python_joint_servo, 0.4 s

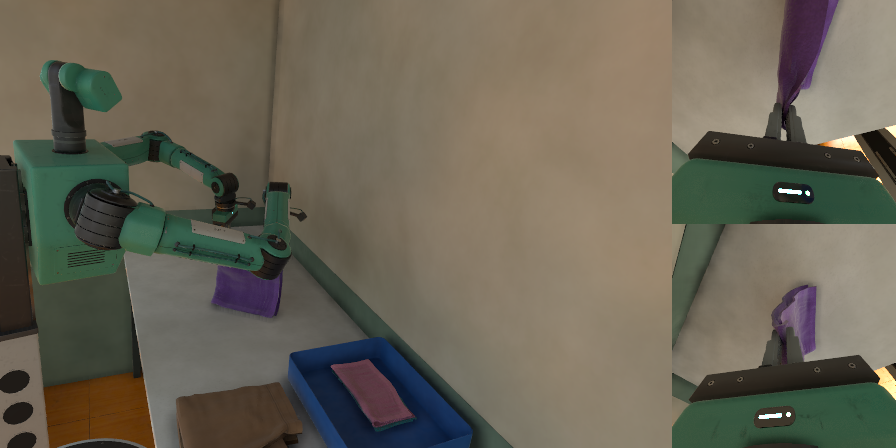R joints 71 13 -67 78 -115 95 106, 677 -4 247, 10 10 -99, -74 -66 -14, 8. L joints 93 35 -101 109 82 -84 27, 553 135 246, 10 9 -99, -75 -65 -14, 8. Torso joints 744. Base. Camera -173 -1333 889, 61 73 -32, 79 -61 11
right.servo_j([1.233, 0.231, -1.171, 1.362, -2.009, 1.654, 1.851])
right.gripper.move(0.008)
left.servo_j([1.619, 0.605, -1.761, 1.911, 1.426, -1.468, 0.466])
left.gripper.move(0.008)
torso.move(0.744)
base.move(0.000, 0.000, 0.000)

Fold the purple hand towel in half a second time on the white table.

right.servo_j([1.243, 0.205, -1.174, 1.316, -2.012, 1.645, 1.835])
right.gripper.move(0.004)
left.servo_j([1.616, 0.617, -1.758, 1.886, 1.434, -1.464, 0.429])
left.gripper.move(0.005)
